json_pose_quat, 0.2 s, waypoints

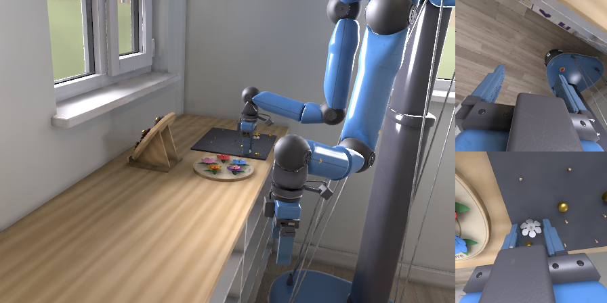R 365 -324 27, 0 0 -100, -24 -97 0, 43. L 329 487 92, 0 0 -100, 0 -100 0, 94. Base. Camera 478 1282 603, -2 -94 -35, -100 0 6
{"right": {"position": [0.365, -0.324, 0.027], "rotation": [0.002, 0.993, -0.119, -0.002], "gripper": 0.043}, "left": {"position": [0.329, 0.487, 0.092], "rotation": [0.000, 1.000, 0.000, 0.000], "gripper": 0.094}, "base": [0.000, 0.000, 0.000]}

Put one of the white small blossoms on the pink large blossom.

{"right": {"position": [0.365, -0.324, 0.026], "gripper": 0.032}, "left": {"position": [0.330, 0.487, 0.092]}}
